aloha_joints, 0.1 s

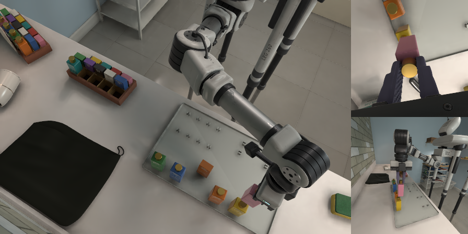R joints -8 111 -89 71 -71 98 -18, 662 426 228, 1 0 -100, -99 -14 -1, 21. Torso joints 631. Base. Camera 940 339 901, -37 -28 -89, -67 74 5
[-0.143, 1.938, -1.553, 1.231, -1.237, 1.708, -0.313, 0.19, 0.631, 0.000, 0.000, 0.000]

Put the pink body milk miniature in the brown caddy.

[0.041, 1.952, -1.498, 1.415, -1.203, 1.702, -0.310, 0.00, 0.631, 0.000, 0.000, 0.000]
